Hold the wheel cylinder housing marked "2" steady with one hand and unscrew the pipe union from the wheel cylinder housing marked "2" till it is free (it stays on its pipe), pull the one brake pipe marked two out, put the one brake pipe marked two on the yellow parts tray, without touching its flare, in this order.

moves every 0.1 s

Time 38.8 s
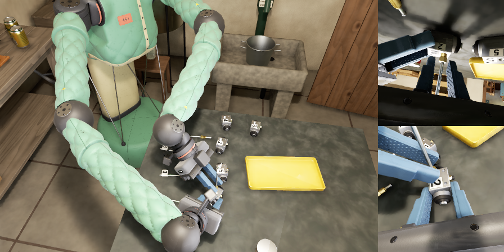C546 R522695357541554573587500451032e414664411 L525688361562567459555500584020e522637507

L500499501500512500500
L499499500500523500500e525506512
R500499502 L499499500500533500500
L499498500500540500500e542513525
L498499501500544500500e537511523
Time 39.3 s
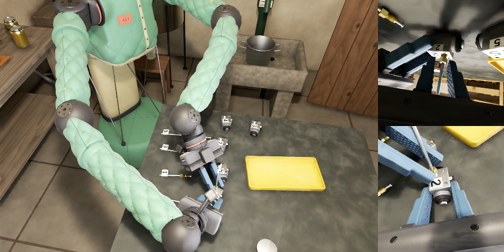C546 R522696357541554573587500451032e414664412 L524688360537567435587500549020e541637517

L498499501499541500500
R499499501 L497497501499533501500e515521510
L497498501500529501500
L498498501500527500500
L498500502500527500500
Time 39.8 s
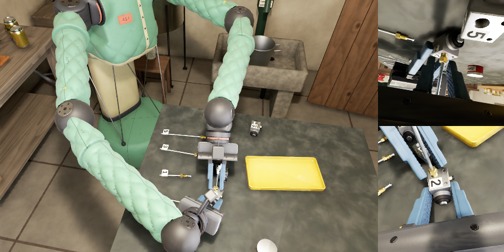C546 R522695356541554573587500451032e414664412 L523688360492567426599500488020e552644525

L498498502500526500500
L498498502499527500500
L497498502499528500500
L498499503500527500500
R499499503 L498498503500524500500
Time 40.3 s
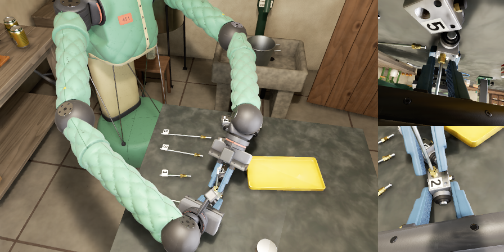C546 R522695356541554573587500451032e414664412 L523688360457567440581500442020e545658521

L498497503499518500500
L498498504499512500480
R500499503 L500498505500506500500
hold
hold
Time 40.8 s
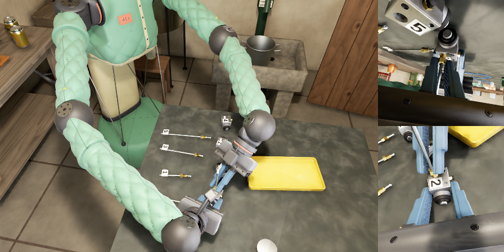C546 R522695356541554573587500451032e414664412 L522688360445566449568500426011e537658515

hold
hold
L500497502500495499500
L500497501500489499500e503500503
L501497501500483500500
L501497501500478500500
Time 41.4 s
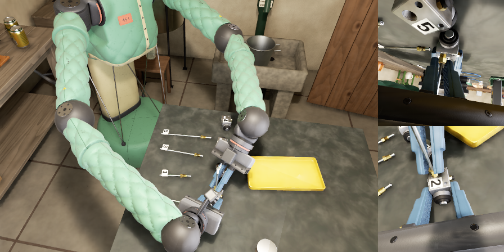C546 R522695356541554573587500451032e414664412 L522688360452567443576500435010e544658520

L501497501500476500500
L501498501500475500500e508485505
R499499502 L501498501500475501500
L501498501500476501500
L501498502501476500500
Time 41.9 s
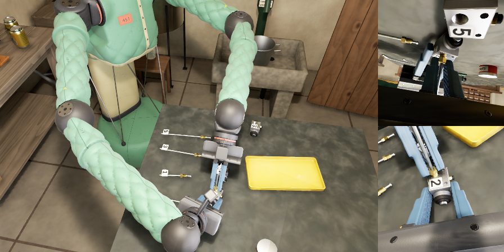C546 R522695356541554573587500451032e414664412 L523688360484566427598500479010e553646526

L501498502501476500500
L501498502500475500500
L501498502500472501500
L501498502501467501500e469503477
L501498503500462501500
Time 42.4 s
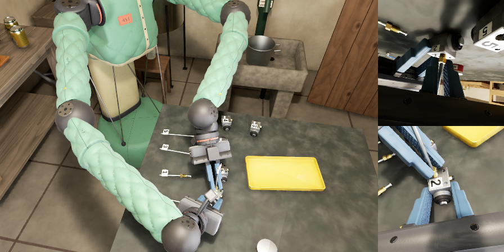C546 R522695356541554573587500451032e415664412 L524688360523567429595499530010e546636521

L502498503499459501500
L501498503499460501500
L500498503500468501500
R500499503 L500498503499477501510e452513476
L500498504499487501500
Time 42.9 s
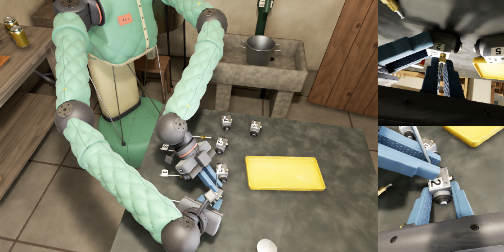C546 R522695356541554573587500451032e414664412 L525688360561567457557500582010e523637507

R501499503 L500498503
hold
L501498502500501500500
L499498501500506500500
R500499503 L499498501500513500500
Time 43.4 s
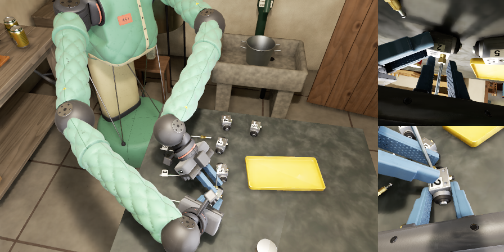C546 R522696356541554573587500451032e415664412 L525688360561567457558500582020e523636507

L500498500500524500500e527504514
L499498500500534500500
L499498501500540500500
L497499501500543501500e535514521
L498498500499540501500e525512517
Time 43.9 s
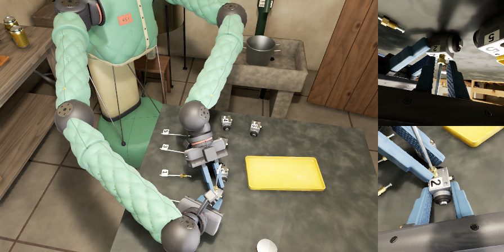C546 R522696356541554573587500451032e414664412 L524688360524567430595500532020e546636521

L497497500499534500500
L497498501499530500500
L497498502499526501500
L499498502500525500500
L498499502500526500500
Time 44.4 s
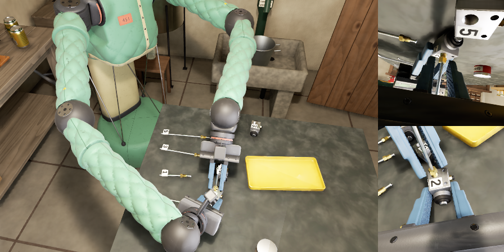C546 R522696356541554573587500451032e414664412 L523688360487567427598500482020e553647526

L498499502500527500500
L498498503499527500500
L498498503499526500500
L498498503500523500500
L497498503500518500500
